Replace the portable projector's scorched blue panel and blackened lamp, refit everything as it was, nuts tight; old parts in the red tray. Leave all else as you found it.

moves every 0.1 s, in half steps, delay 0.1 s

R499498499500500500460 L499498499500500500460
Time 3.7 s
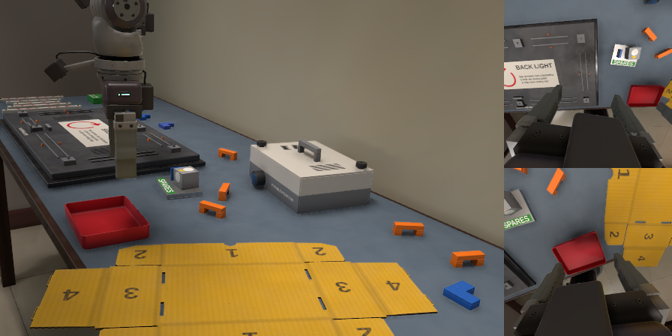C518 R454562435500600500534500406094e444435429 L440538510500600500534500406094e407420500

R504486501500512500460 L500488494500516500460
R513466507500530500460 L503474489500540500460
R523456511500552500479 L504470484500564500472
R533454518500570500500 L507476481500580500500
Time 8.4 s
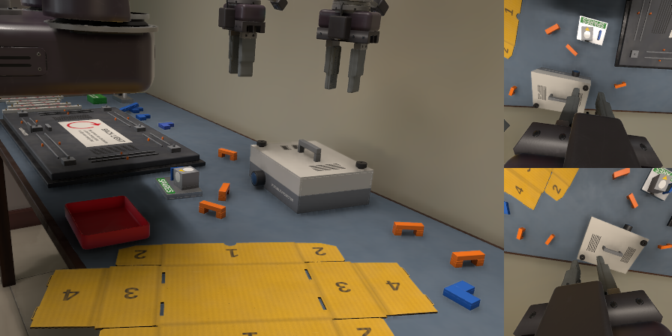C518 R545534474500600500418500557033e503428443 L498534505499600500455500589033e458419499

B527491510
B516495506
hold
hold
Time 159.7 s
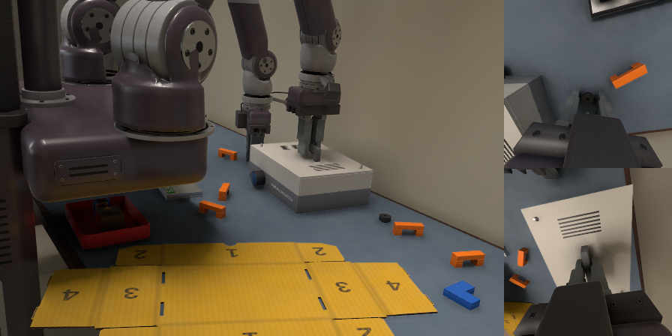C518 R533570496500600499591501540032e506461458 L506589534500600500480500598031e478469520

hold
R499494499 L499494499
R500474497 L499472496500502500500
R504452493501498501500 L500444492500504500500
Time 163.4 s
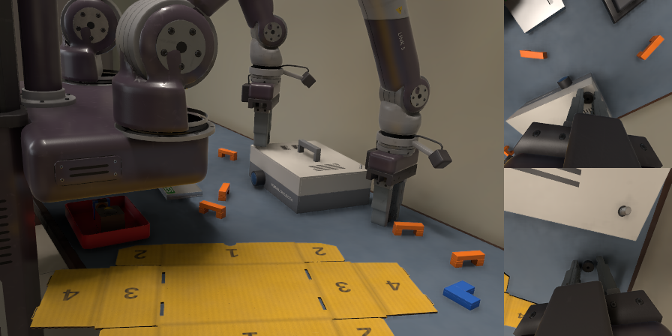C518 R565590460500600501568500574033e530474442 L509571510500600500521500598018e470455503

R499498501499500499467
hold
hold
R499498499
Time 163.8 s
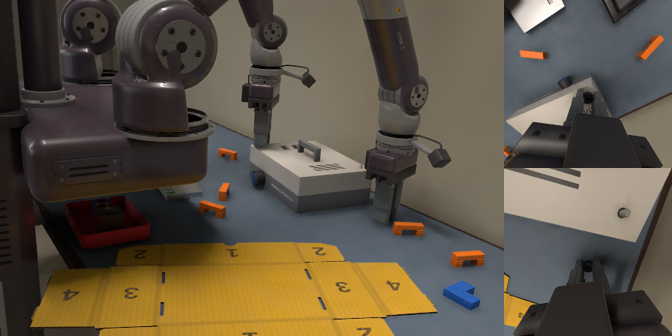C518 R565590460500600500568500574019e530474442 L509571510500600500521500598018e471455503

R499484499
R497462500500498500500
R493436513500484500500
R488414527499462501500
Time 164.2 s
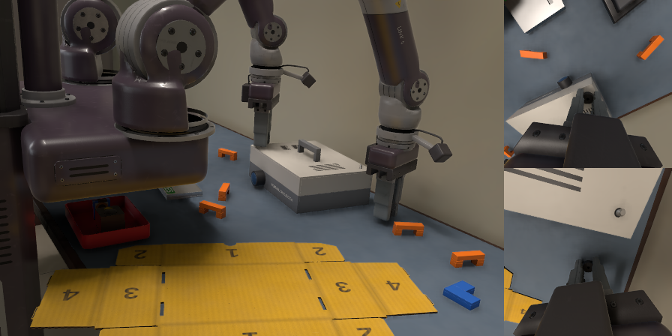C518 R565586460501600500567500574019e529472441 L509571510500600500521500598018e470455503

R481408543499442501500
R476414554500424503500
R473428560501414501500
R472442564500410500500
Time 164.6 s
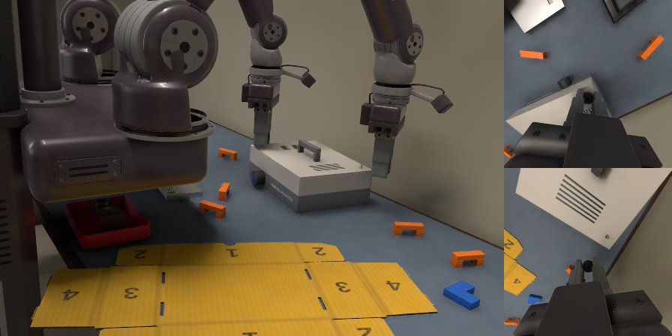C518 R562568468500600500533500595019e520461442 L509571510500600500521500598018e471455503

R477468556500424500500
R484502537500448503500
R489516520501470501500 L499502499
R495510509
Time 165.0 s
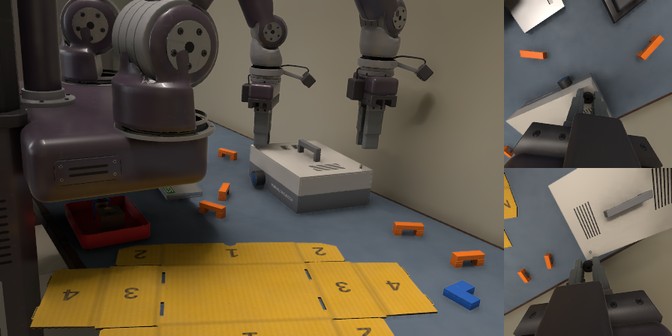C518 R558561480500600499478501598019e516459447 L509571510500600500521500598018e471455503

hold
hold
hold
R499510499
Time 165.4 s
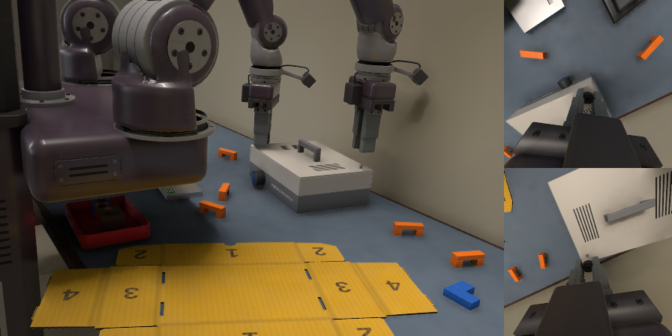C518 R557563481500600500473500596019e516460448 L509571510500600500521500598018e471455503

R499522496
R499528496
R499526499500500500500
R499520499
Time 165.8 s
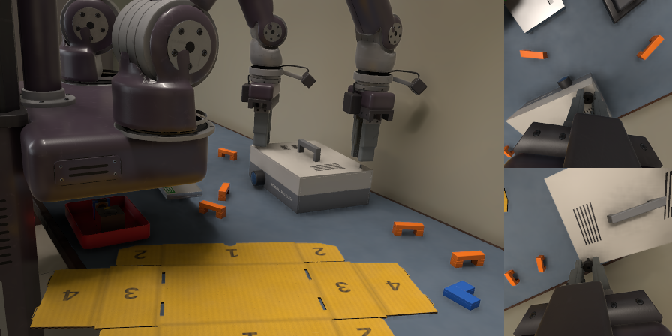C518 R557568481500600500473500596019e517462448 L509571510500600500521500598018e471455503

R499514499
R499508499
R499504501
R500502500
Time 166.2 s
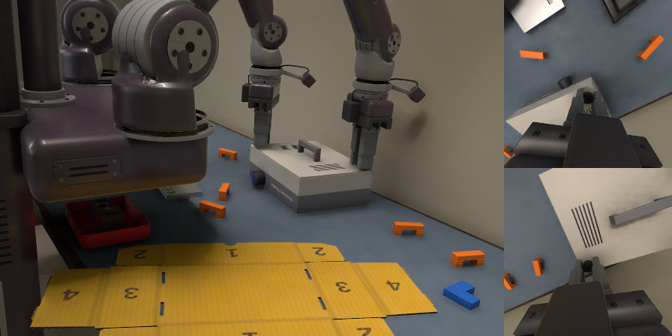C518 R557571481499600500473500596019e519464449 L509571510500600500521500598018e471455503

hold
hold
R500500500500546500500 L499502499500546500500
R500500500500592500500 L499502499500592500500
R500500500500610500500 L499502499500608500500
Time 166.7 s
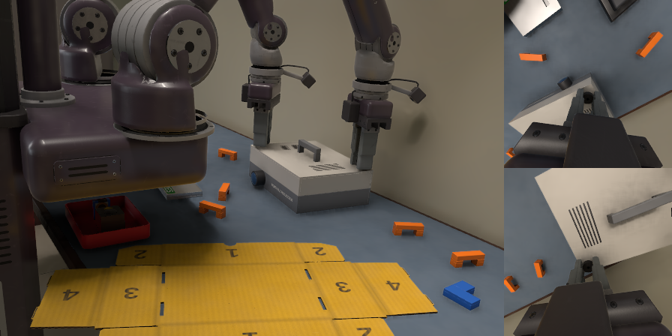C518 R557571481499600500486500599019e519464450 L509571510500600500534500594018e471455503

R500500500500610500500 L499502499500608500500
R499500499499612501500 L499502499500610500500
R499500499499612501500 L499502499500610500500
R499500499499610501500 L499502499501610499500
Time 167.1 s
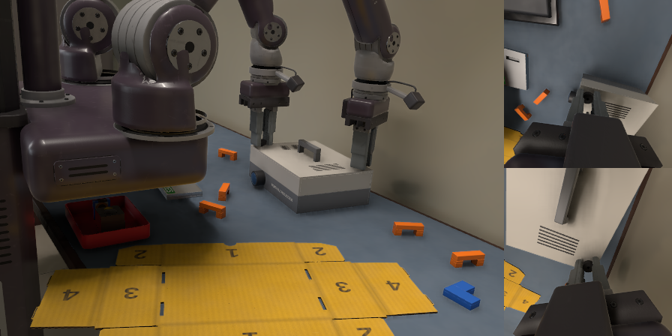C518 R557571481500600500564500577019e519464450 L509571510500600500592500540018e471455503

R499500499499610501500 L499500499501610499500
R499500499499610501500 L499500499501608499500
R499500499499610501500 L499500499501610499500
R499500499501610501500 L499500499501612499500
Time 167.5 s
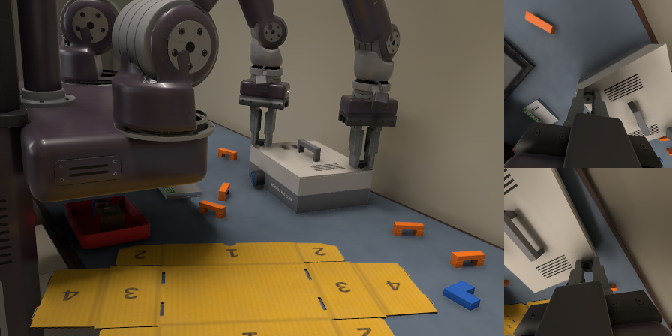C518 R557571481500600500600500505019e518464450 L509571510500600500592500461018e471455503

R499500499501608501500 L499500499501610499500
R499500499500610503500 L499500499500610500500
R499500499501612501500 L499500499500610500500
R497500500501610501500 L499500499500608500500
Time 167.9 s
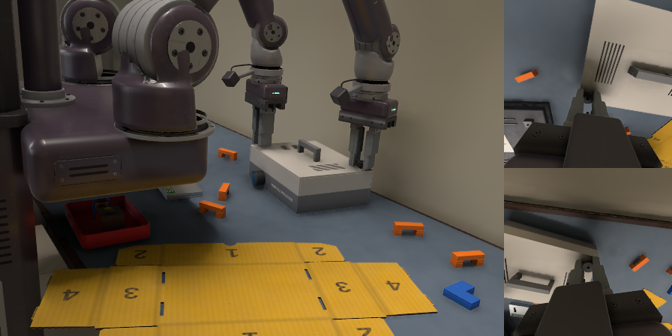C518 R557571481500600499571500429019e519464450 L509571510500600500532500405018e471455503

R497500500501610501500 L499500499500610500500
R497500500501608501500 L499500499500608500500
R497500500501610501500 L499500499500608500500
R497500500500610500500 L499500499500608500500
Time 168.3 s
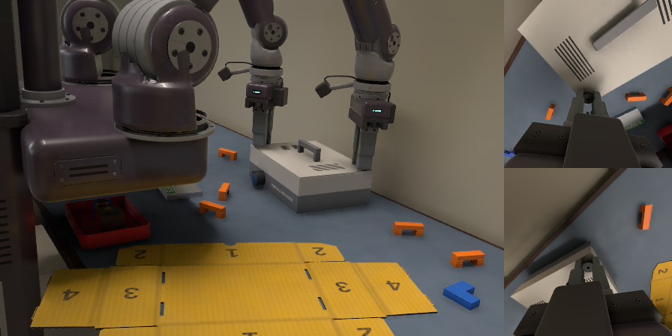C518 R557571481500600499496499400019e519464450 L509571510500600500453500412018e471455503

R497500500500610500500 L499500499500610500500
R497500500500610500500 L499500499500608500500
R497500500500610500500 L499500499500608500500
R497498500500610500500 L499500499500608500500
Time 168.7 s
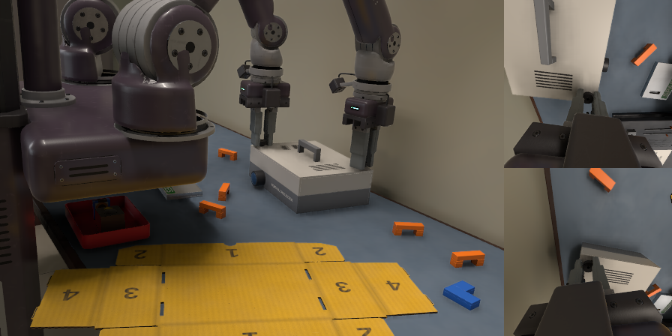C518 R557571480500600499423499436019e519464450 L509571510500600500403500474018e471455503

R497498500500610500500 L499500499500608500500
R497498500500612500500 L499500499500610500500
R499498501500602500500 L499500499500602500500
R499498501500564500500 L499500499500564500500
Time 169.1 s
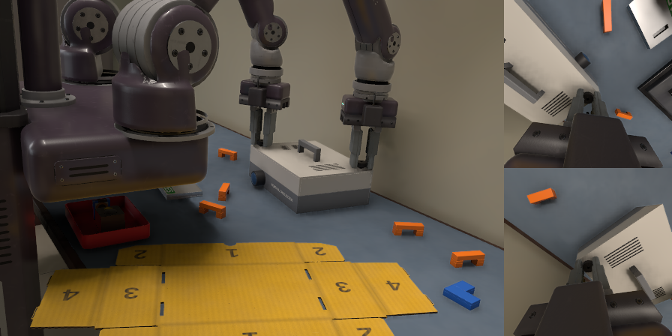C518 R557571480500600499401500514019e519464450 L509571510500600500415500553018e471455503

R499498501500522500500
hold
L499500499500500500500
hold
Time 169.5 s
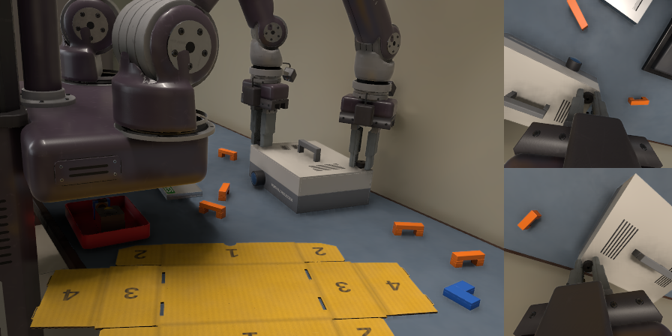C518 R557571480500600499409500542019e519464450 L509571510500600500434500575018e471455503

hold
R499498501500498500512 L499500499500498500513
hold
hold
hold
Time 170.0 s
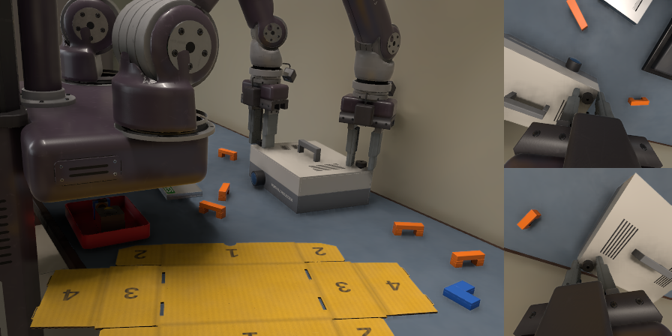C518 R557571481500600499409500542031e519464450 L509571510500600500434500575031e471455503

R499498499500492500500 L499498501500492500500
R499500499500454500500 L499498501500454500500
R499500499500410500500 L499498499501412499500
R499498499500392500500 L499498499501394499500
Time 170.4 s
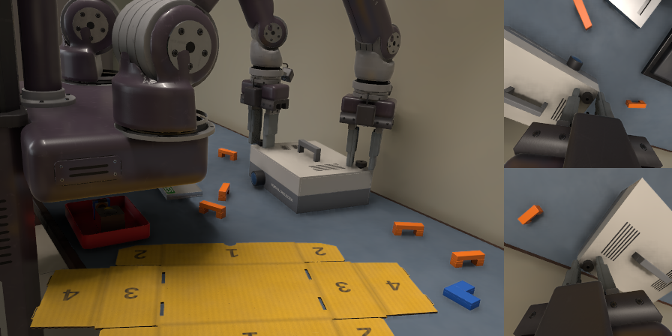C518 R557571481499600499404500527031e519464450 L509571511500600500423500564031e471455503

R499498499501388499500 L499498499499388499500
R499498499501388501500 L500498500499388499500
R499498499500388500500 L500498500500390500500
R500498500500388500500 L499498499500390500500
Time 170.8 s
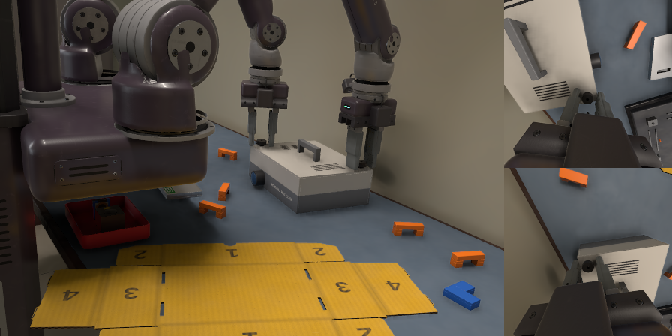C518 R557571480499600500415499447031e519464450 L509571510500600500401500487031e471455503

R497498500500388500500 L499498499500390500500
R497498500500388500500 L499500499500390500500
R499498499500388500500 L499500499500390500500
R500498500500388500500 L497498500499390499500
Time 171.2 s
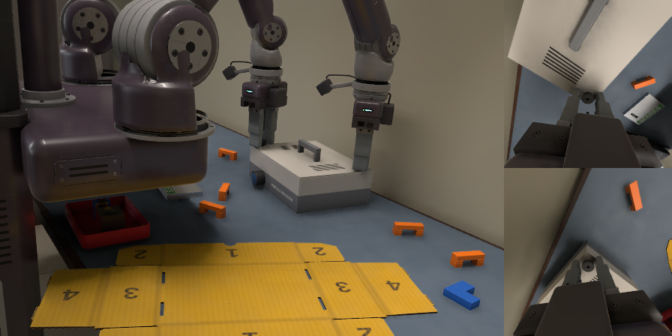C518 R557571481500600499483499401031e518464450 L509571510500600500443500418031e471455503

R500498500501388501500 L499498501499390499500
R497498500500388500500 L500498500500390500500
R499500499500388500500 L499498499500390500500
R499498499500390500500 L499498499500390500500
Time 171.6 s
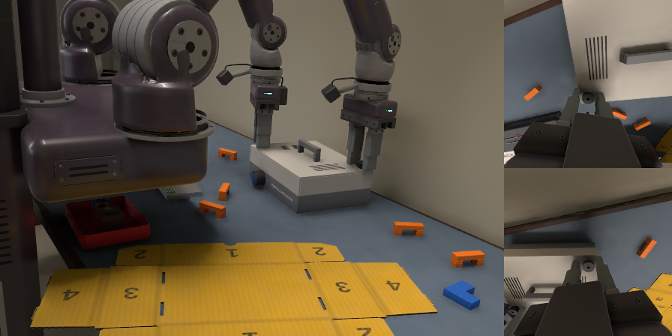C518 R557571481499600500564500423031e519464450 L509571511500600500523500403031e471455503

R499498499501388499500 L499498499499388499500
R499498499501386499500 L499498499499388499500
R499498499500388500500 L497500500500390500500
R499498499500388500500 L499500499500388500500
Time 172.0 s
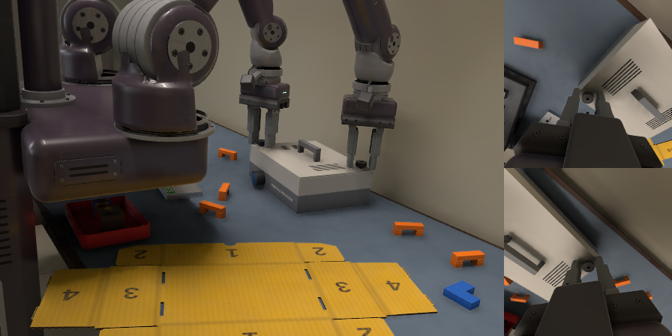C518 R557571481500600500600500496031e519464449 L509571510500600500587500451031e471455503

R499498499500388500500 L499498499500390500500
R499498499500388500500 L499498499499390499500
R499498501501390499500 L500498500499390499500
R499498501501388499500 L499498501500388500500
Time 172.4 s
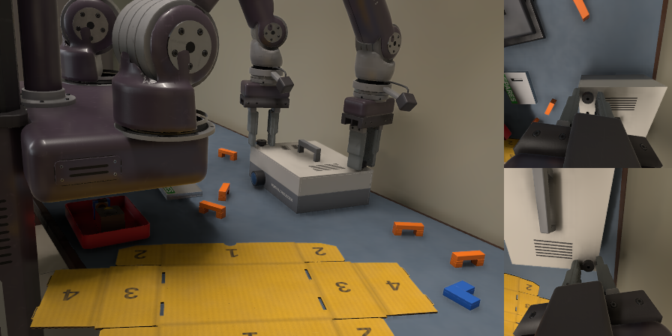C518 R557571480499600499569501573031e519464450 L509571510500600500595500533031e471455503

R499498499500386500500 L497498500500390500500
R499500499500388500500 L499498499500390500500
R499500499501396499500 L499498499500396500500
R499498499501436499500 L499498499500436500500
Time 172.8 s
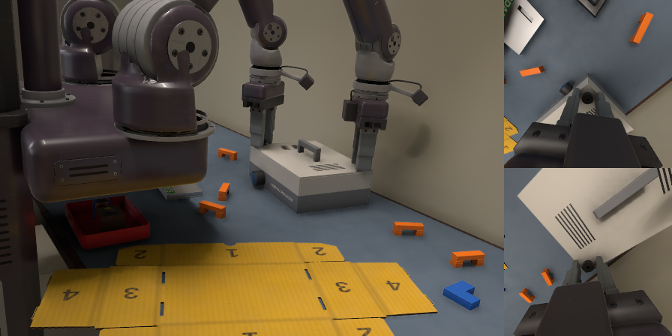C518 R557571481499600499490501600031e519465450 L509571511500600500538500592031e471455503

R499498499500476500500
hold
hold
R497498500500502500469 L499500499501500499469
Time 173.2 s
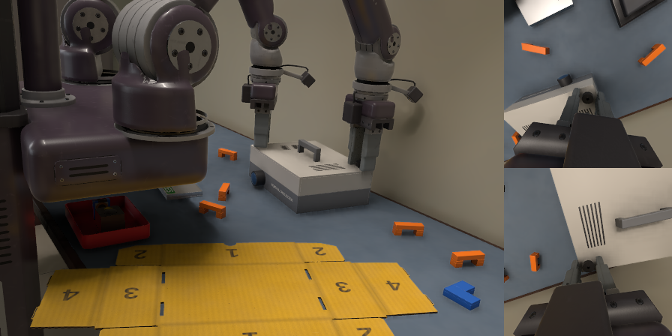C518 R557571481499600500462500593031e519465450 L509571510500600500511500599031e471455503

hold
L499498499500500500500
hold
R500498500500508500500 L499498499500508500500
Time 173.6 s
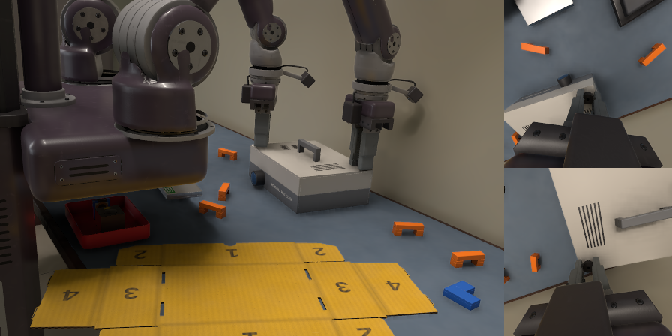C518 R557571480499600499463500593019e519465450 L509571510500600500511500599018e471455503

R500498500500546500500 L499498499500548500500
R500498500500590500500 L499498499500590500500
R500498500500608500500 L499498499500606500500
R500498500500612500500 L499498499501610501500
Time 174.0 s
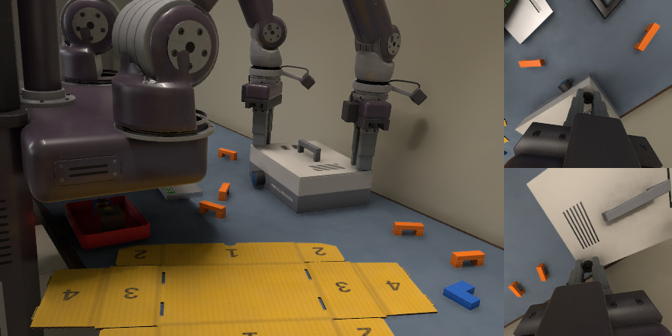C518 R557571481499600500497500600019e519465450 L509571510500600500545500589018e471455503

R499498499499612501500 L499498499501612501500
R499498499499612501500 L499498499501612501500
R499498499499612501500 L499498499501612501500
R499498499499612501500 L499498499501612501500
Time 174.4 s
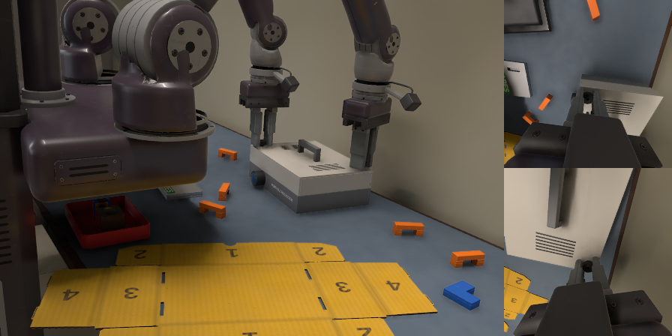C518 R557571481500600500573500569019e518464449 L509571510500600500596500526018e471455503

R499498499499612501500 L499498499503612500500
R499498499500614503500 L499498499503614500500
R499498499500612503500 L497498500501612499500
R499498499500612503500 L497498500501612499500
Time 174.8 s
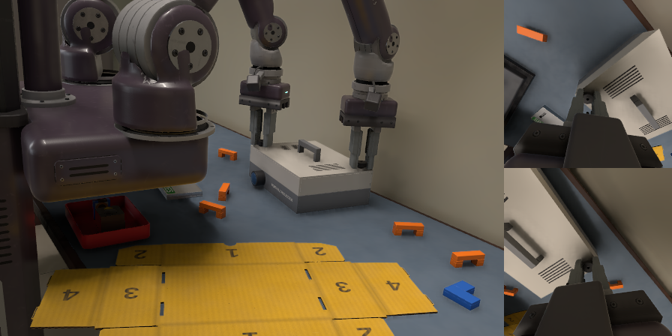C518 R557571481500600500600500490019e518464450 L509571510500600500583500444018e471455503

R499498499501612501500 L497498500501612499500
R499498499501612501500 L499498499501612499500
R497498500501612501500 L499498499501610499500
R497498500501612501500 L497498500501612499500
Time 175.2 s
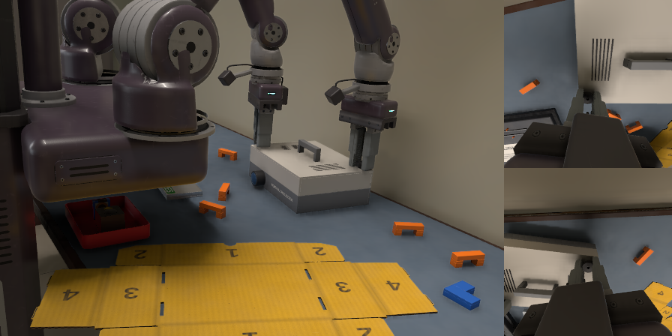C518 R557571481500600499559499419019e518465450 L509571510500600499514500401018e471455503

R497498500501612501500 L497498500501612499500
R497498500501614501500 L497498500501614499500
R497498500501612499500 L499498499501612499500
R497498500501612499500 L499498499501612499500
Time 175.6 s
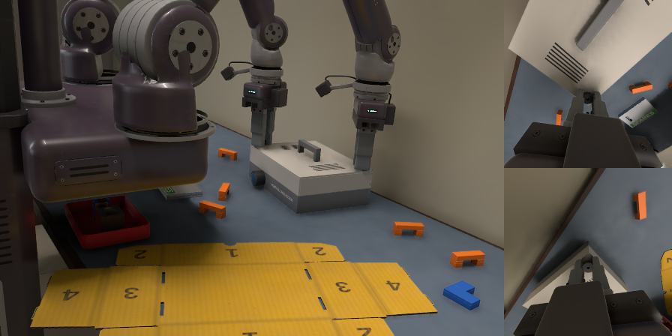C518 R557571481499600499477499403019e519465450 L509571510499600500434499425018e471455503

R497498500501612499500 L499498499501612499500
R497498500501612499500 L499498499501610499500
R497498500501612499500 L497498500501612499500
R497498500501610499500 L497498500499612499500
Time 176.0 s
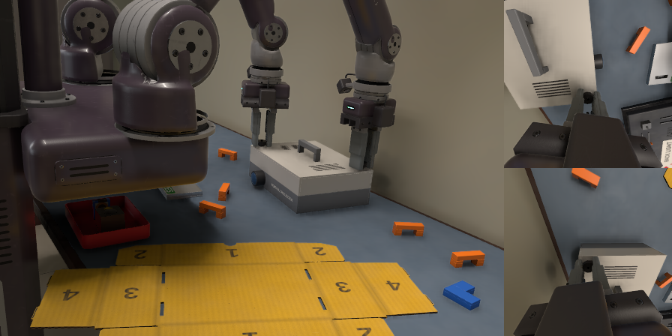C518 R557571480499600499412499453019e519465450 L509571510499600500400499499018e471455503

R497498500499612499500 L499498499500612500500
R499498501499604499500 L499498499500604500500
R499498501499566499500 L499498499499564499500
L499498499499522499500
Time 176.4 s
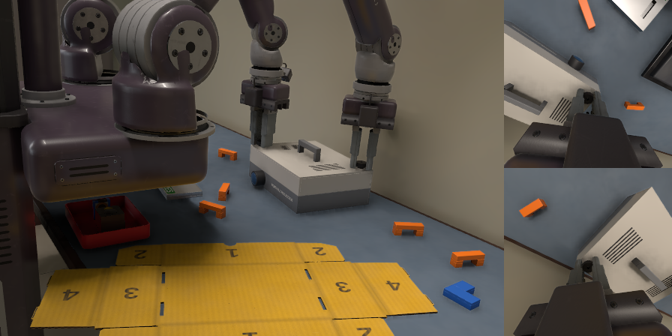C518 R557571480499600500405499532019e519465450 L509571510500600500432499573018e472455503

hold
hold
R499498501499500499513 L499498499499500499513
hold
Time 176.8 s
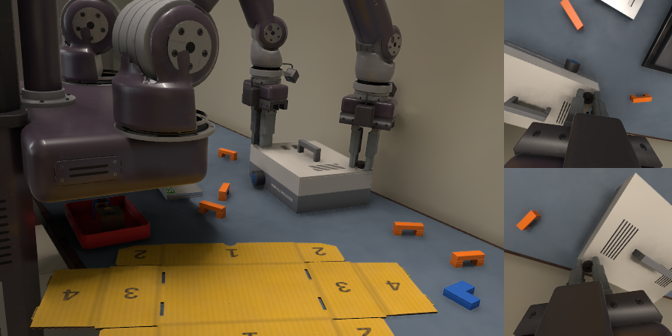C518 R557571480499600500409499542019e519465450 L509571510500600500439500580018e472455503

hold
hold
R499498499501490499500 L499500501500492500500
R499498499501452499500 L500500500500452500500
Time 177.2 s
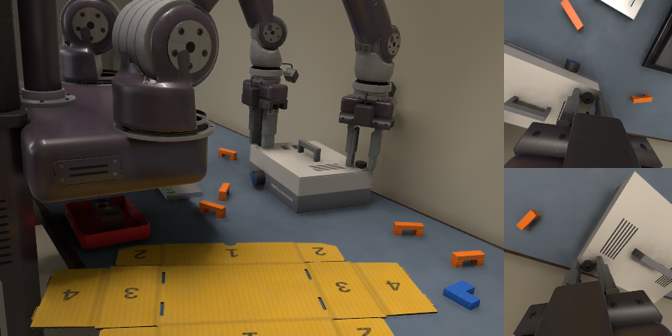C518 R557571481499600499409500542032e519465450 L509571510500600500440500580031e471455503

R499498499500410500500 L499498499500410500500
R499498499500392500500 L499498499500392500500
R499498499500390500500 L499498499500390500500
R499498499500388500500 L499498499500388500500
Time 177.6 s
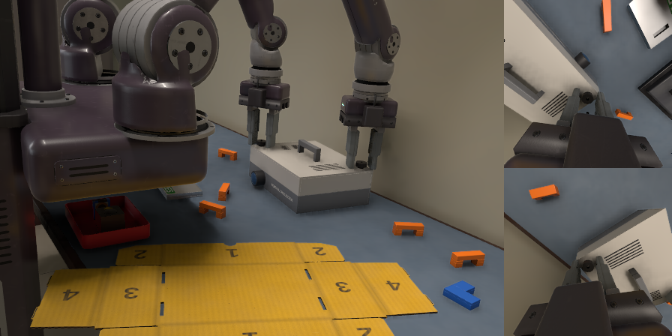C518 R557571481500600500401500487032e519465450 L509571510500600500406500535031e471455503

R499498499500388500500 L499498499500388500500
R499498499500388500500 L497498500500388500500
R499498499500388500500 L497498500500388500500
R497498500500388500500 L500498500500388500500
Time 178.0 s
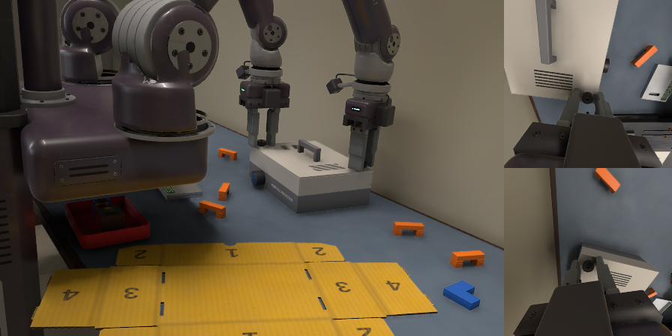C518 R557571481500600499444499417032e518465450 L509571510500600500412500453031e471455503

R497500500501388501500 L500500500500388500500
R500500500501388501500 L499500499500388500500
R500498500500388500500 L499498499500388500500
R499498499500388500500 L499498499500388500500
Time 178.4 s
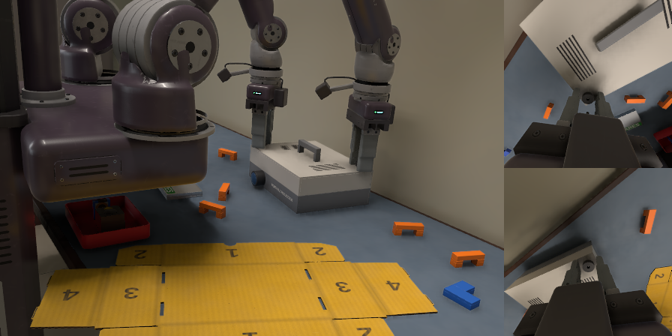C518 R557572481499600500525500403032e519465450 L509571510500600500477500403031e472455503

R499498499501388499500 L499498499499388499500
R499498499501386499500 L497498500499388499500
R499498499500388500500 L497498500500388500500
R499498499500388500500 L500498500500388500500
